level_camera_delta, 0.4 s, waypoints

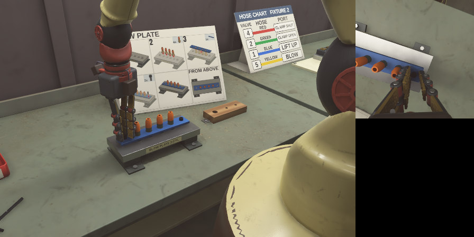R -149 443 717, 0 100 0, -57 0 -82, 20. Base. Camera 1392, 0 49 87, 100 0 0

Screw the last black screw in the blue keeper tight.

R498488498500477500500 B500500500
